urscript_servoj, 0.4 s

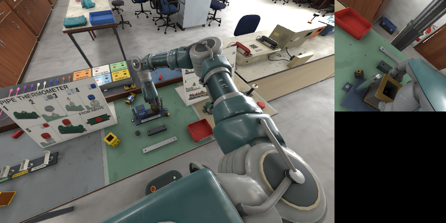R joints 90 24 -114 66 -56 96 39, 518 -126 126, 0 0 -100, -100 5 0, 44, tips 15 18 125, 23 77 126, 6 77 125, -10 40 60, -21 40 54. Torso joints 798. Base. Head -24 57. Camera 119 -32 656, 49 -22 -84, -41 -91 0
servoj([1.5689, 0.4271, -1.9920, 1.1548, -0.9740, 1.6806, 0.6795])
rq_move(138)
set_thumb([0.015, 0.018, 0.125])
set_index([0.023, 0.077, 0.126])
set_middle([0.006, 0.077, 0.125])
set_ring([-0.010, 0.040, 0.060])
set_little([-0.021, 0.040, 0.054])
set_torso([0.798])
set_base([0.000, 0.000, 0.0000])
set_head([-0.4199, 1.0005])

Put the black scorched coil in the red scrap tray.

servoj([1.6442, 0.4550, -1.9642, 1.2042, -0.9421, 1.7431, 0.7218])
rq_move(177)
set_thumb([0.017, 0.039, 0.120])
set_index([0.022, 0.066, 0.124])
set_middle([0.005, 0.064, 0.122])
set_ring([-0.010, 0.042, 0.057])
set_little([-0.021, 0.041, 0.052])
set_base([0.000, 0.000, -0.0003])
